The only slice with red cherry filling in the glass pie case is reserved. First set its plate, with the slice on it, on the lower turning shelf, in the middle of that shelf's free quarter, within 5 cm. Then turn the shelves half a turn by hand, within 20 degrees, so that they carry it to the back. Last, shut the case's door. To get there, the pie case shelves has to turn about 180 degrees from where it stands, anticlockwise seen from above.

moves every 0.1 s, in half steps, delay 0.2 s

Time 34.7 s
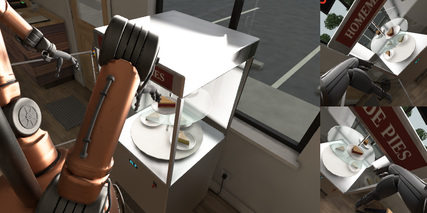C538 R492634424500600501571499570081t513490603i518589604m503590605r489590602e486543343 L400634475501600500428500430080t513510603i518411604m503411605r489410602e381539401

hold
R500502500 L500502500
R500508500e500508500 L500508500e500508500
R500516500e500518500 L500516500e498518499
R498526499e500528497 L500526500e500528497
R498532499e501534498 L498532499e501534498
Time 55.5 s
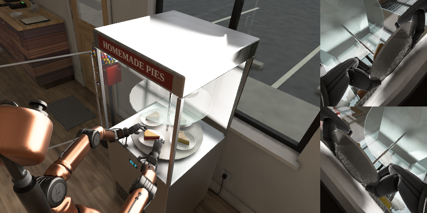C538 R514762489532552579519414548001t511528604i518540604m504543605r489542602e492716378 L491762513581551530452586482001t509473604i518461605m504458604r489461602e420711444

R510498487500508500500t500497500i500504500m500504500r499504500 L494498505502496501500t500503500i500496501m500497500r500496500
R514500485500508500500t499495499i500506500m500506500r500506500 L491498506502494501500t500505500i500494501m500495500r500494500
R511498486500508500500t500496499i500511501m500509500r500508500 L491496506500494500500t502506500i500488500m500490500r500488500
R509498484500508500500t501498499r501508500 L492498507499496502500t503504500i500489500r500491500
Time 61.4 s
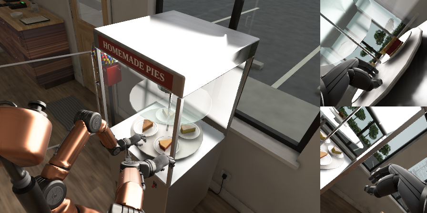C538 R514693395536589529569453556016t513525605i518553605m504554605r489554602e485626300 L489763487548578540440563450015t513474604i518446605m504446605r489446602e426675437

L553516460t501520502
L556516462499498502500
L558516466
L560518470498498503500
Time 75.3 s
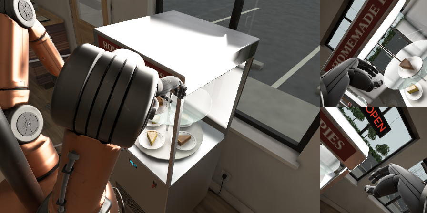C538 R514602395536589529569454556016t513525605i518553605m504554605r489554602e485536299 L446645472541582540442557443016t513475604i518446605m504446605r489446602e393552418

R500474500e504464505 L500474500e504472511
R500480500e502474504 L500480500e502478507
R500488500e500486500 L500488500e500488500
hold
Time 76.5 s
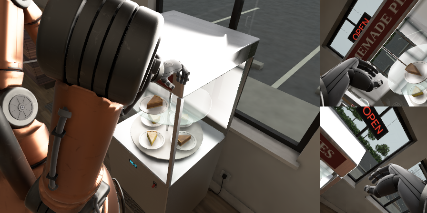C538 R515588395536589529569454556016t513525605i518553605m504554605r489554602e485521299 L446631472541582540442557443016t513475604i518446605m504446605r489446602e394538419

R500462500e502460501 L500462500e500462503
R500474500e504462508 L502476501e505470514
hold
hold
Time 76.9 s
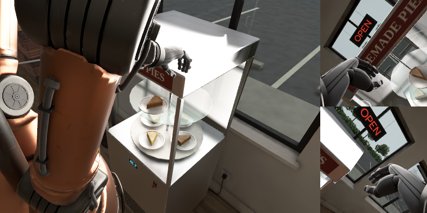C538 R514578395536589529569454556016t513525605i518553605m504554605r489554602e485512299 L446621472541582540442557443016t513475604i518446605m504446605r489446602e393528418

R500500500
hold
hold
L478494499496496502500m500501500r500503500
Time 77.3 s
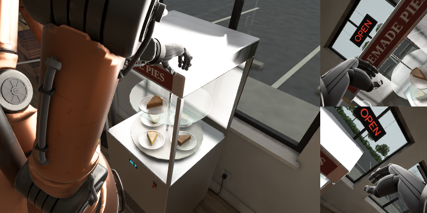C538 R515577395536589529569454556016t513525605i518553605m504554605r489554602e486510300 L446620472541582540442557443016t513475604i518446605m504446605r489446602e394527420

L454490501492494504500t501492498i500505499m500503499
L429486502490490507500t500497500i500503500m500503500
L409484502486488509500t500491498i500505499m500503499
L400482500484488511500t499501501i500500501m500501500
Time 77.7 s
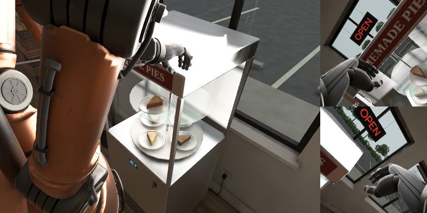C538 R515577395536589529569454556016t513525605i518553605m504554605r489554602e486510300 L441619472539584539442555440013t513474604i518448605m504448605r489448602e391525417

L399484502484488511500t500494498i500504499m500502499
L402484501483488510500t500504501i500499500m500499500
L403484502483486510500t500503501
L402484504484486511500i500497501m500499501
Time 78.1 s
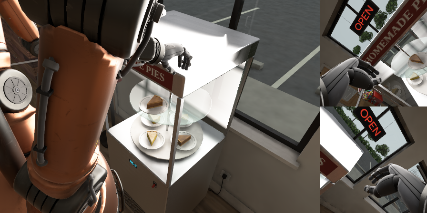C538 R514577395536589529569454556016t513525605i518553605m504554605r489554602e485510300 L420616472529590532444543429005t513469603i518451605m504450605r489449602e384519407

L400484503484488511500
L400482503484488511500
L402484501484488511500
L402484501483488510500
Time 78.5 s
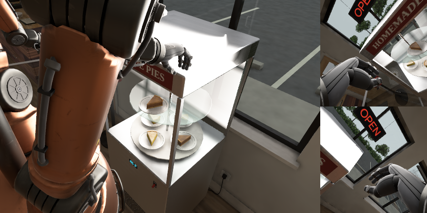C538 R515577395536589529569454556016t513525605i518553605m504554605r489554602e486510300 L398613473519595523449530419010t513472604i518449605m504449605r489449602e379516399

L403486502483488510500
L404486505484488511500
L402490507484490511500
L406500519484498511500
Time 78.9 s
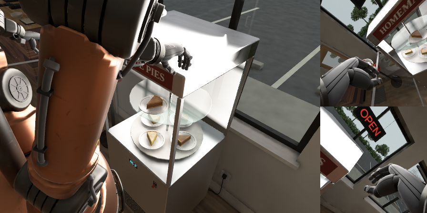C538 R514577395536589529569454556016t513525605i518553605m504554605r489554602e485510300 L376610473510599513455516412010t513472604i518449605m504449605r489449602e377515396

L412516534484508511500
L433534550488520509500
L454546561492530507500
L468552563494534505500
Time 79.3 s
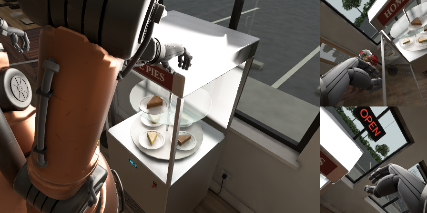C538 R514577395536589529569453556016t513525605i518553605m504554605r489554602e485510300 L355610477502600501455502411010t513472604i518449605m504449605r489449602e376520406

L477554558495532504500
L495556534498526503500
L508556509498518503500
L517542490499510502500
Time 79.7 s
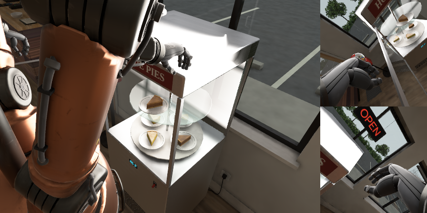C538 R514577395536589529569454556016t513525605i518553605m504554605r489554602e485510300 L347621490497600496436495424010t513472604i518449605m504449605r489449602e373538424

L519528484
L511514488
hold
hold
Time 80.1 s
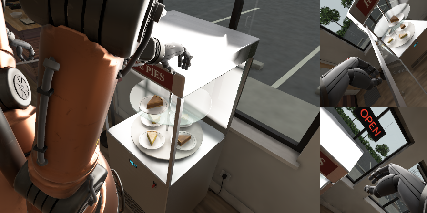C538 R514577395536589529569454556016t513525605i518553605m504554605r489554602e485510300 L350631490496600495429493430010t513472604i518449605m504449605r489449602e372543428

hold
hold
hold
L501498498
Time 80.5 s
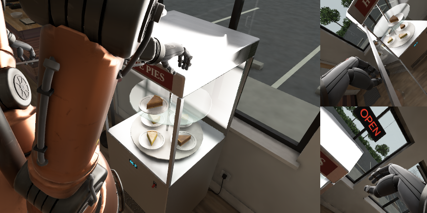C538 R514577395536589529569454556016t513525605i518553605m504554605r489554602e485510300 L350632490496600495429493430010t513472604i518449605m504449605r489449602e372543428

hold
L500498500
hold
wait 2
L513498480
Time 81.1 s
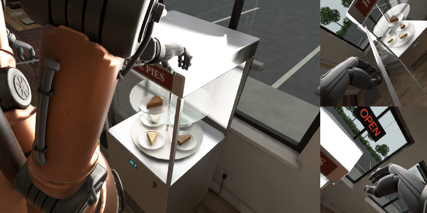C538 R514577395536589529569454556016t513525605i518553605m504554605r489554602e485510300 L350632489496600495429493430010t513472604i518449605m504449605r489449602e373543428

L523500460500502500500
L523498460500504500500
L520498467497506500500
L517498470499506502500
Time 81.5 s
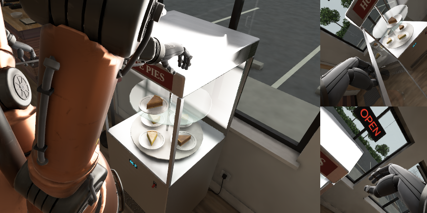C538 R514577395536589529569454556016t513525605i518553605m504554605r489554602e485510300 L353632485496600495429493430009t511471604i518449605m504449605r489449602e373539426

L518500473499508502500
L519500474499510502500
L522500471497510500500
L525498466497510500500
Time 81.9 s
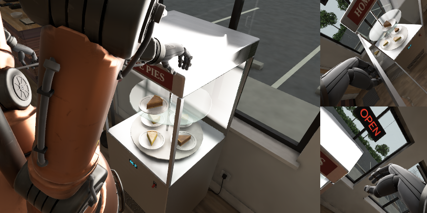C538 R514577395536589529569454556016t513525605i518553605m504554605r489554602e486510300 L357631478494600494425492435009t513471604i518449605m504449605r489449602e375535423

L529498464499512502500
L536500459499514502500
L540498457499516502500
L543498460499516502500
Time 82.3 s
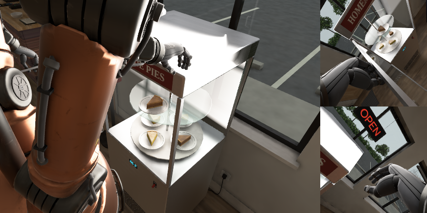C538 R514577395536589529569454556016t513525605i518553605m504554605r489554602e485510300 L363632471493600494420490441010t513471604i518449606m504449605r489449602e376531419

L544498461497514500500i500501500
L545500464497514500500
L545500466500512500500
L550500467501512498500
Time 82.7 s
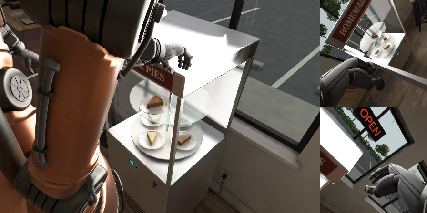C538 R514577395536589529569454556016t513525605i518553605m504554605r489554602e486510300 L372631462491599493414489451009t513472604i518450606m504449605r489449602e378526415

L552498467501512498500
L553498470500512497500i500499500
L554498471500512497500
L556500475501512498500
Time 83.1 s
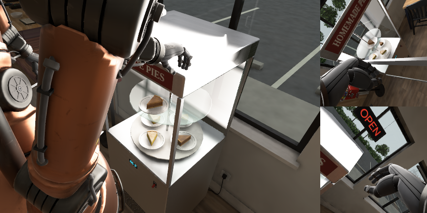C538 R514577395536589529569454556016t513525605i518553605m504554605r489554602e485510300 L383631455491599495409490459009t513472604i518450605m504449605r489449602e379522410

L558500479502510497500
L556500482501508496500
L552500484501508496500
L547500488502508497500
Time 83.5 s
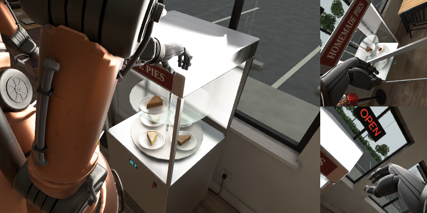C538 R514577395536589529569454556016t513525605i518553605m504554605r489554602e485510300 L395631450493600497406492466009t513472604i517449605m504450605r489449602e381520407

L540500490501506498500
L535500494500504497500
L534500495501506496500
L536502495m500493501
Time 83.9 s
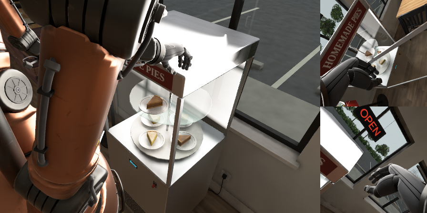C538 R514577395536589529569453556016t513525605i518553605m504554605r489554602e486510300 L404631448495600498405494470008t513472604i517449605m503453604r489449602e382519406

L541502496500506497500m500491502
R508502503 L540504497500506500500m500492502
L532500497501506498500m500497501
L490500500500498500500
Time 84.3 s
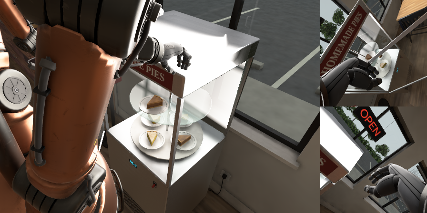C538 R514577395536589529569453556016t513525605i518553605m504554605r489554602e485510300 L410631447497600499404497472009t513472604i517449605m503451604r489449602e383519406

L472500504499496502500m500499500
Lm500502500
hold
hold
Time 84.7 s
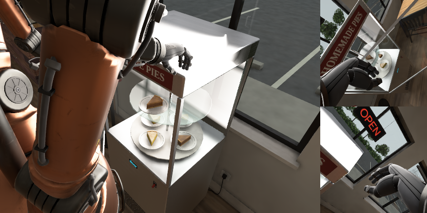C538 R514577395536589529569454556016t513525605i518553605m504554605r489554602e486510300 L410631447498600498404497473011t513472604i517449605m503447606r489449602e383519406

hold
hold
hold
hold
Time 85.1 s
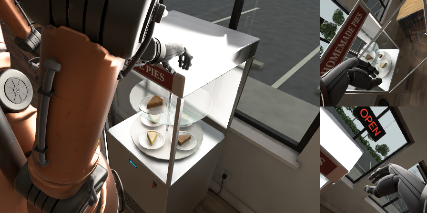C538 R515577395536589529569454556016t513525605i518553605m504554605r489554602e485510300 L410631447498600498404497473010t513472604i517449605m503449606r489449602e383519406

hold
hold
hold
L520500500500502500500
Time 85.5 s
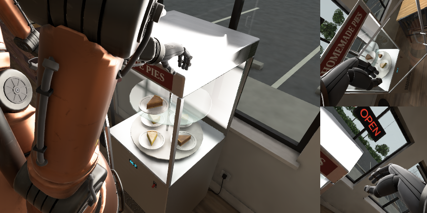C538 R514577395536589529569454556016t513525605i518553605m504554605r489554602e485510300 L410631447498600498404497473010t513472604i517449605m503449606r489449602e383519406

L540502500501504498500
L553502500502506497500
L557500500504508495500
L556500502505506494500
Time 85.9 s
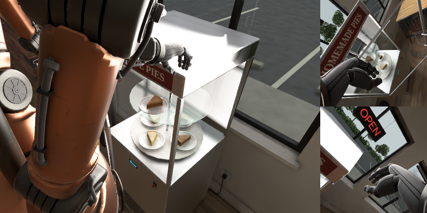C538 R514577395536589529569454556016t513525605i518553605m504554605r489554602e485510300 L416632447498600499403498475010t513472604i517449605m503449606r489449602e384519407

L554500505503504492500
L548500506502504494500
L541500508502504494500
L538500509502504494500
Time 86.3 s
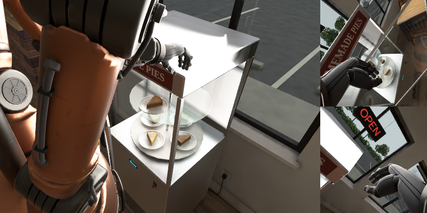C538 R515577395536589529569454556016t513525605i518553605m504554605r489554602e485510300 L428632448503600501402503479010t513472604i517449605m503449606r489449602e387520410

L541500508502504494500
L543500512504504495500
L542500514505502494500m500499500
L542500514503502492500
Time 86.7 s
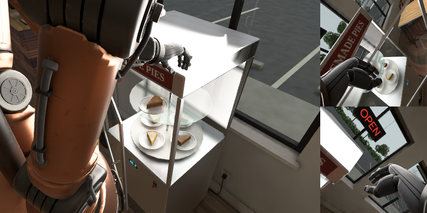C538 R514577395536589529569454556016t513525605i518553605m504554605r489554602e485510300 L437632450507600503402508482009t513472604i517449605m503450605r489449602e390522413

L539500514503504492500
L538500516503504492500
L537500518502502494500
L534500518502502494500
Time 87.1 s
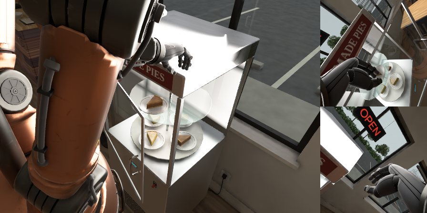C538 R514577395536589529569454556016t513525605i518553605m504554605r489554602e485510300 L446632453513599505402513484010t513472604i517449605m503449605r489449602e393524417

L532500517505500494500
L528500516505500494500
L524500515502502494500
L522500514502502494500
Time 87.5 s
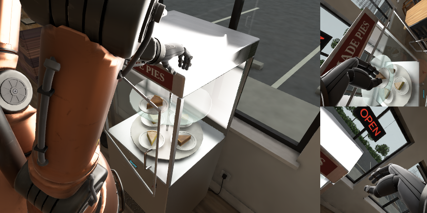C538 R515577395536589529569454556016t513525605i518553605m504554605r489554602e485510300 L454632457517598507403518486010t513472604i517449605m503449605r489449602e396527420

L522500514
L519500514502500497500
L516500512504500495500
L511500508
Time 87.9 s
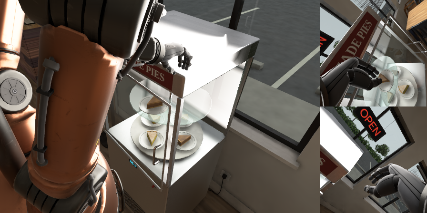C538 R514577395536589529569454556016t513525605i518553605m504554605r489554602e485510300 L459632460521597508403522487010t513472604i517449605m503449605r490449602e398529423

L508500506
hold
hold
L500498500
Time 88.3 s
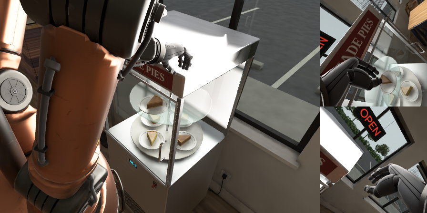C538 R515577395536589529569454556016t513525605i518553605m504554605r489554602e485510300 L461632462523597509404524487010t513472604i517449605m503449605r489449602e399531424

hold
L498500499t500506500i500494500m500494500r500494500
L488500489t500510500i500490500m500490500r500491500
L476498475r500491500
L460498460r500495500
L450498450
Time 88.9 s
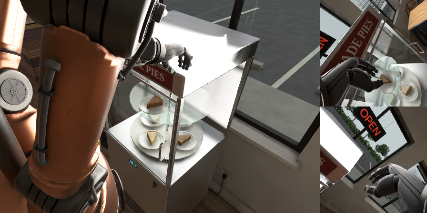C538 R515577395536589529569454556016t513525605i518553605m504554605r489554602e485510300 L460632461523597509404524487023t513478604i518442605m503442605r489442602e399530424

L445498446
L447500448498502499500
L457500458
L470500470500500500500
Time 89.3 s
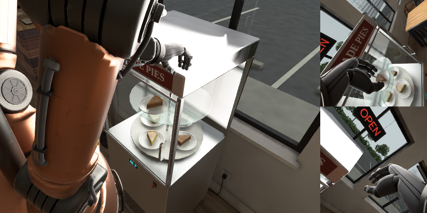C538 R514577395536589529569454556016t513525605i518553605m504554605r489554602e485510300 L449632450523597510404524487029t513481604i518439605m503439605r489439602e393526419

L485500484
hold
hold
hold
